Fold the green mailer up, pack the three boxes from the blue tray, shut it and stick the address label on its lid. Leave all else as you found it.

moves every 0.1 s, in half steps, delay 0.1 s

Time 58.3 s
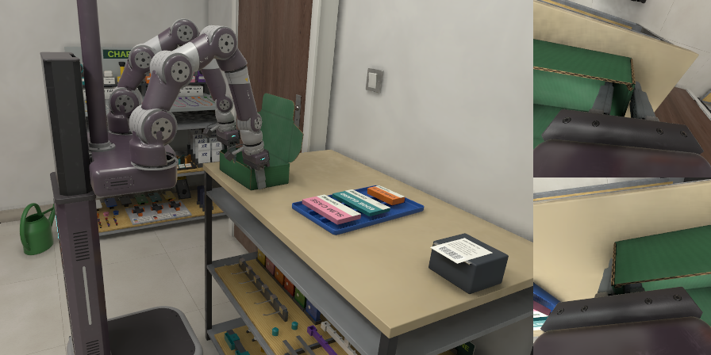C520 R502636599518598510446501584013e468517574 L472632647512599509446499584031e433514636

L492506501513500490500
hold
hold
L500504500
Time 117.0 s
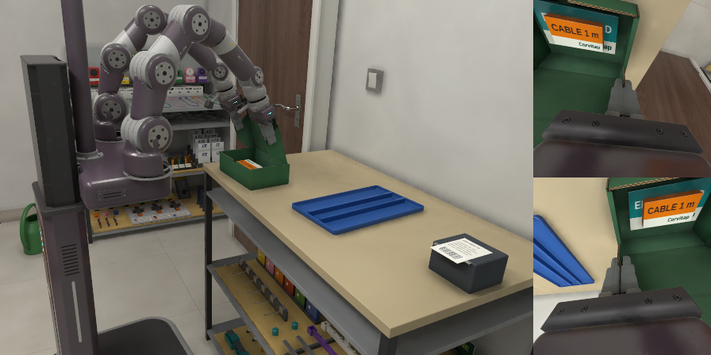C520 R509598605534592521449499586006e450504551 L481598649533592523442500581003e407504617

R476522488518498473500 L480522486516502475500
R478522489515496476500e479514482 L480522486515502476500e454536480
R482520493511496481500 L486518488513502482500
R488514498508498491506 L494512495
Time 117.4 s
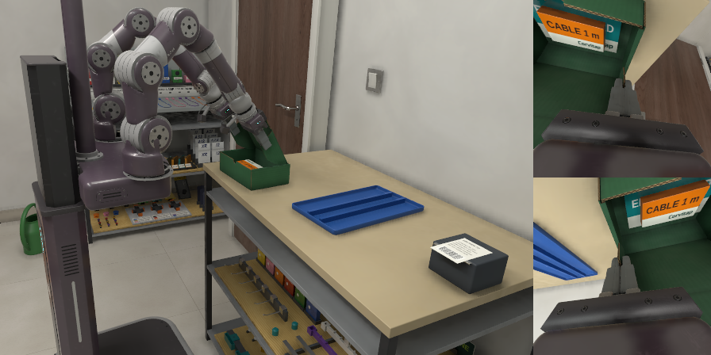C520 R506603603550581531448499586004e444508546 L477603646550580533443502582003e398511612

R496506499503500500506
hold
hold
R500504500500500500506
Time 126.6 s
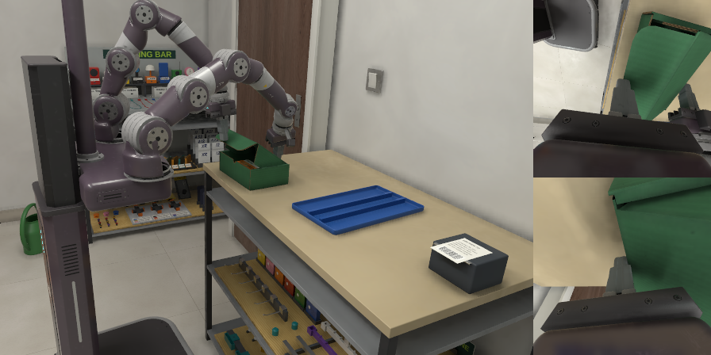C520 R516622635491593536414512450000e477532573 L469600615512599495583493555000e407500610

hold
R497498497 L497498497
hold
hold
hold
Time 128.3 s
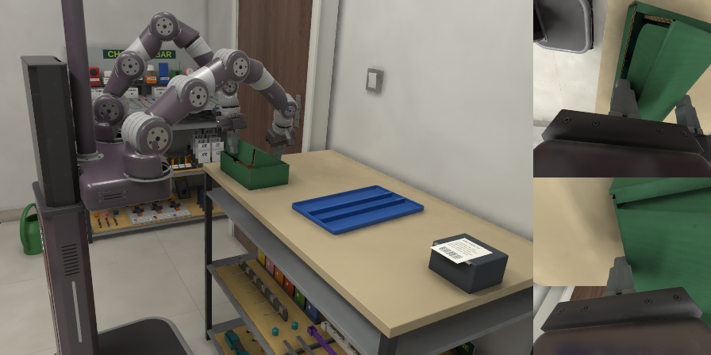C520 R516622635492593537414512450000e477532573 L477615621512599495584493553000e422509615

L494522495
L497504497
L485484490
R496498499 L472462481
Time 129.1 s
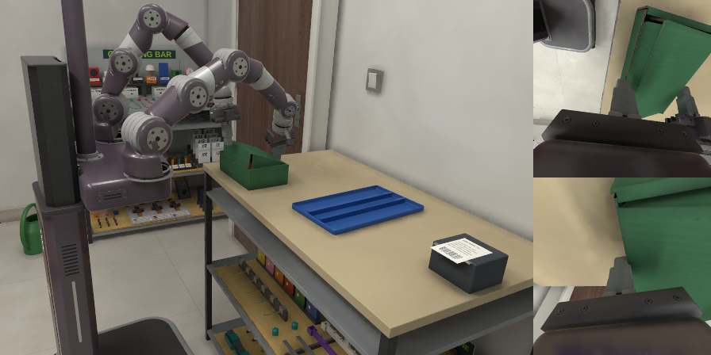C520 R515622635491593536414512450000e477532573 L475602619512599496584492553000e413503612

L578498548504500501500
L585502551504500501500
L555500534
hold
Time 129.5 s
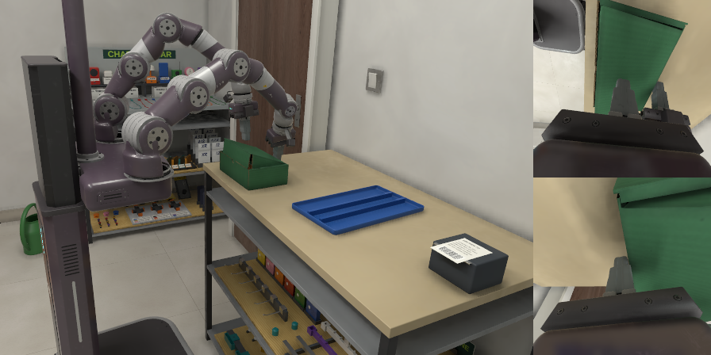C520 R516622635491593536414511450000e477532573 L490602628511599498584492553000e424511617

L497496500
hold
L498502499
L488520495500502500500
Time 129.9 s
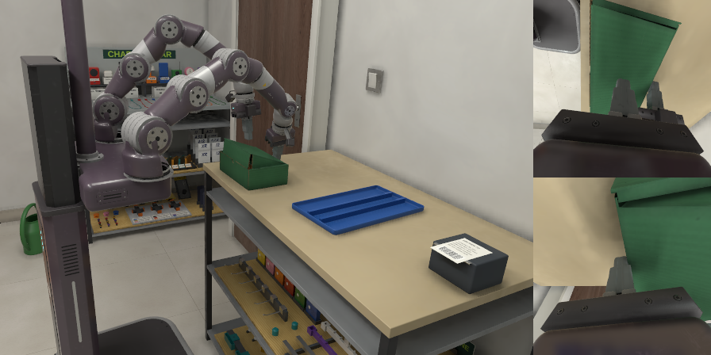C520 R515622635491593536414512450000e477532573 L490602628511599498584491553000e424511617

L477538491500506500500
L475544489
L482542490
L487540494
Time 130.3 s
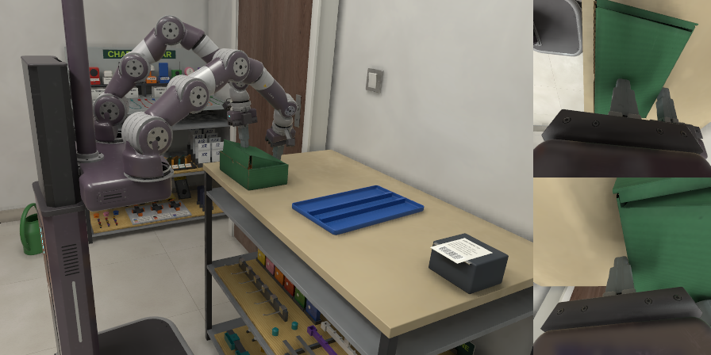C520 R515622635491593536414512450000e477532573 L486611627512599498586491551000e425512617

L491538495
L494534498
R503494497 L496528499
R520476488500504500500 L497516500
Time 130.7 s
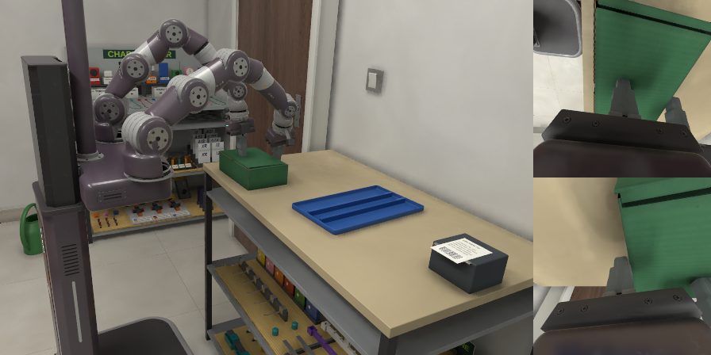C520 R516622635491593536414512450000e477532573 L485619626512599498586491551000e428514617

R539458473500508500500 L497502500
R537450445501508498500 L498486499
R523450420503504497500 L498472499
R516450401501502496500 L498474499
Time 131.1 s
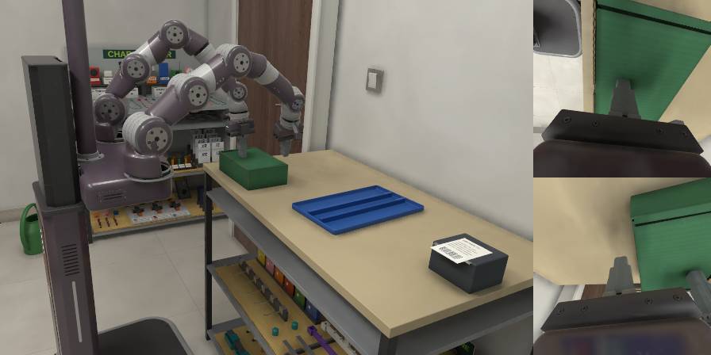C520 R523613624494592538412513455000e478526565 L486617626511599498586491551000e427513617

R514454397501502496500 L497486500
R507474433
R501492477
hold
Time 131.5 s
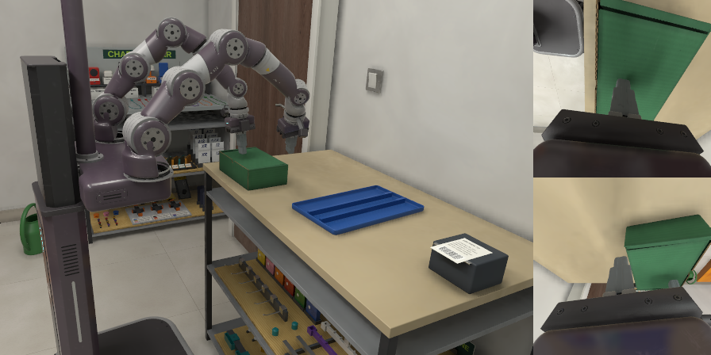C520 R526607610496592539412515456000e477519556 L485615626511599498586491551000e426513617

hold
hold
R497496497 L497498497
R497496497
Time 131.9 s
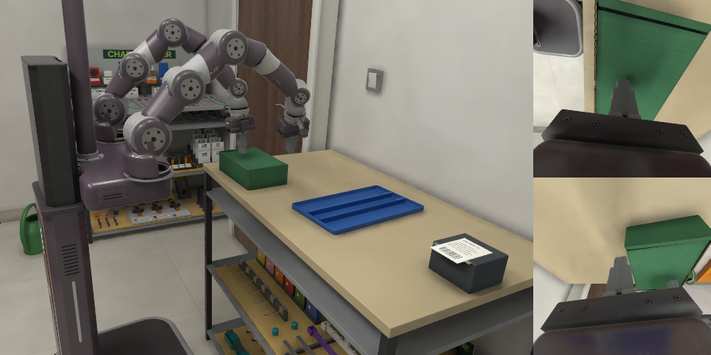C520 R526607610496592538412515455000e477519556 L485615626511599498586491551000e426513617

R497496497 L498498499
hold
hold
R478492476500506500530 L497464500500494500500
R461486451497514500500 L490432505502484501500
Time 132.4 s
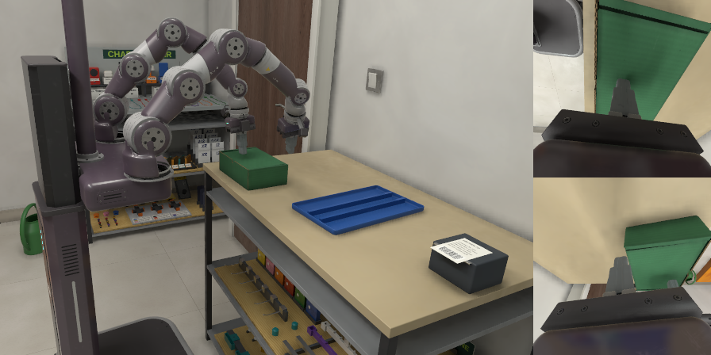C520 R525606609496592538411515456000e475516554 L485614626511599498585492551000e425511616

R448480435493536502500 L463430513500462500500
R445480429489556504500 L435444524497440500500
R442480429489566507500 L419458533494430500500
R445480429489568507500 L414472540494428500500
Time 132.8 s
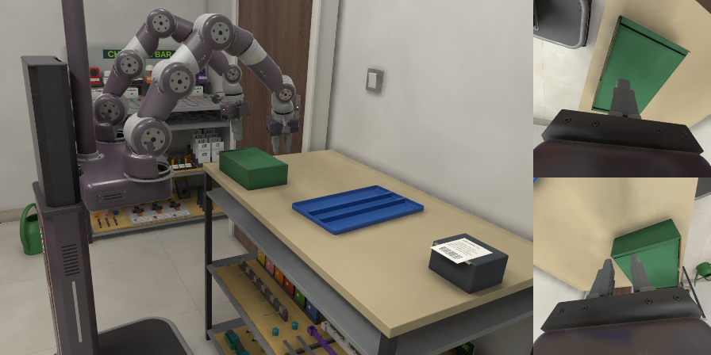C520 R515602595506594533402512484030e462505546 L476600630512599501564492576000e412503616

R446482428488568508500 L412482538494426500500
R446482428489568509500 L411486537494426500500
R444480426491568511500 L408486537494426500500
R444480426492568512500 L408488537496426499500
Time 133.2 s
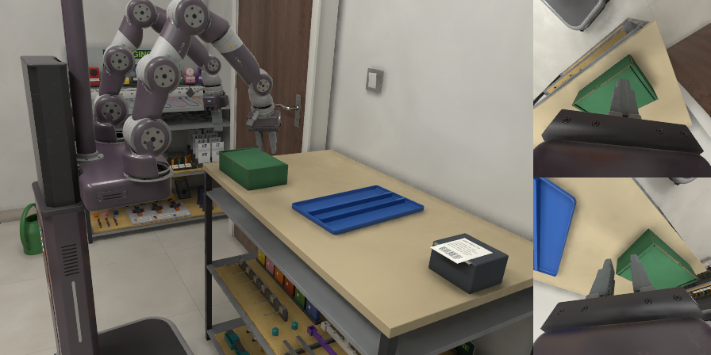C520 R504598579515597521406507534030e447498538 L458596638512599502515496599000e397497615

R444480426494568513500 L408488537497426497500
R447480426495568515500 L411490537497428497500
R455484435497560513500 L422490533498438499500
R463488450497546510500 L438492526498450499500
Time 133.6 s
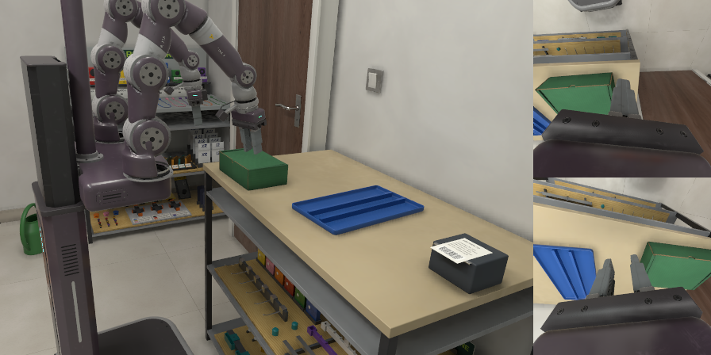C520 R493594564514598511433501574030e436495531 L439594646513599506462499593000e384495611

R479492472498526506500 L464496514500472500500
R493496489 L488500505500490503500
R500500497499502502500
R500500500
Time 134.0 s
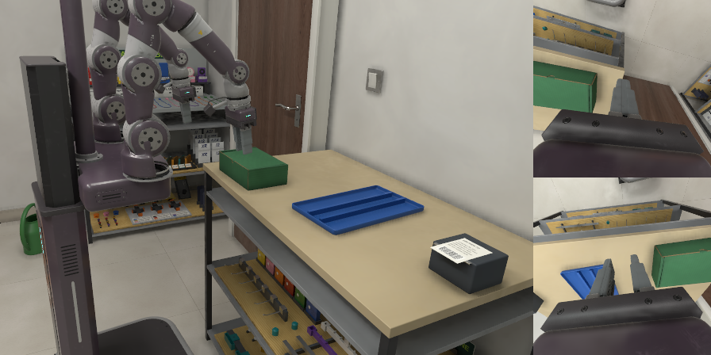C520 R490593558512599508446500584030e433495529 L432593648511599507446500584000e382495610

hold
L498498499
hold
R500500500 L500498500
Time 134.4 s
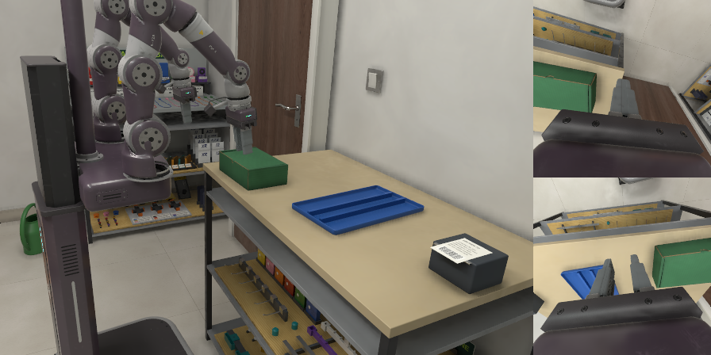C520 R490593559512599508446500584030e433495529 L432593648511599508446499584000e382495610

L502498501
R502500501
hold
hold
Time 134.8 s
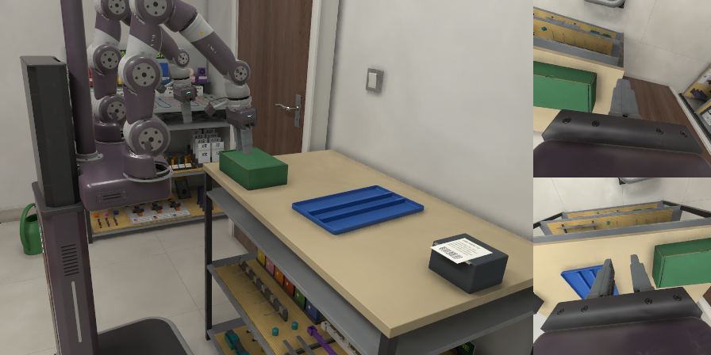C520 R490593559512599507446500584030e433495529 L433593648511599508446499584000e382495610

hold
B500496499
B499484497
R500500497 B498468495
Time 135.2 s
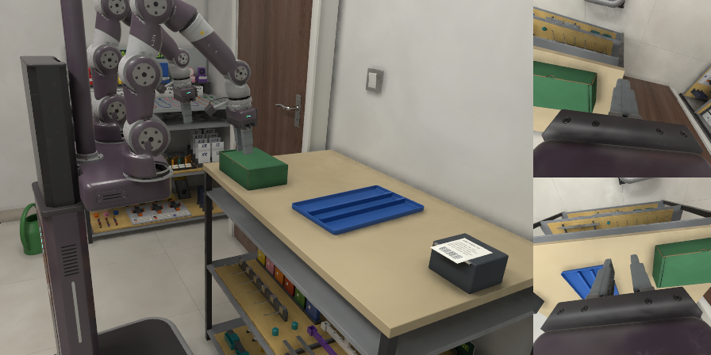C520 R491593557512599507446501584030e435495527 L434594647511599507447500585000e383495608

B497455493
B497449492
L501498496 B497450492
B498459493
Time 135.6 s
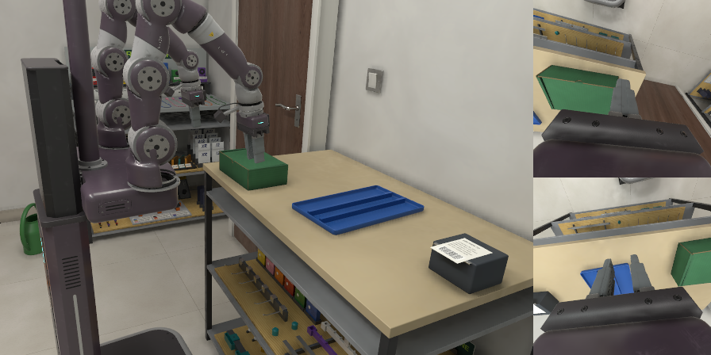C520 R502594535512599508448500586030e444495508 L447593626511599508449499586000e394495590

B499473496
hold
hold
hold
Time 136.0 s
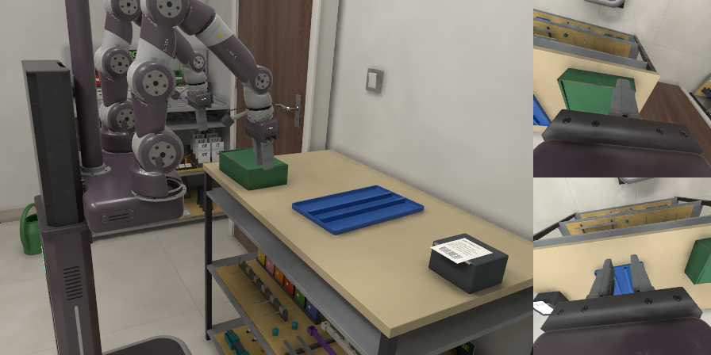C520 R504593529512599507449500586030e447495501 L450593620511599507449499586000e398495584

hold
hold
hold
hold
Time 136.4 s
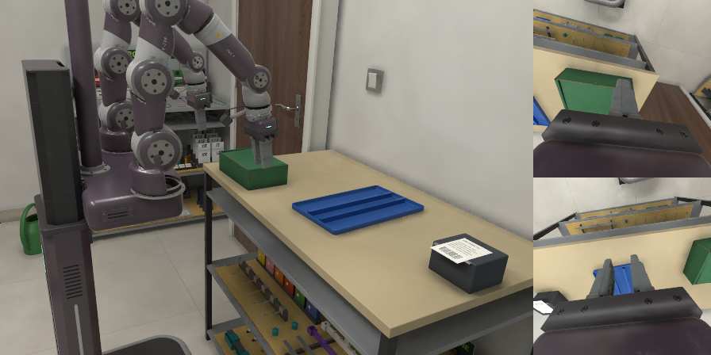C520 R504593529512599507449500586030e447495502 L450593621511599507449499586000e398495584

hold
hold
R504498498500502500500
R522498495500508494500
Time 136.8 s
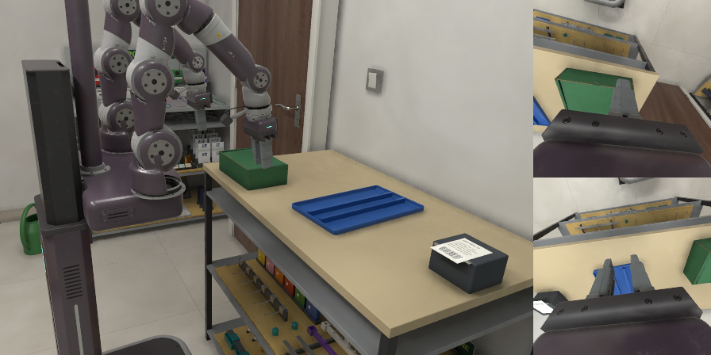C520 R505593529512599507449500586030e447495502 L450593621511599507449499586000e398495584

R555498491500518487500
R591496483503528479500
R626492473505538470500
R653486462510548461500
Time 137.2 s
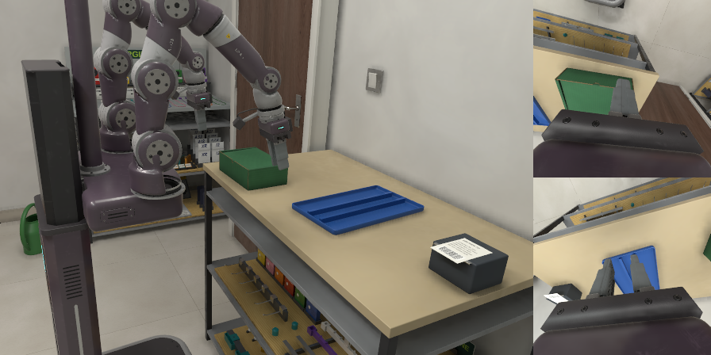C520 R523593526527596505468504595030e455496504 L450593621511599507449500586000e398495584

R678482449515554455500
R693478434523556449500
R698474422530556444500e585546486 Le500498500
R694470408539552442500
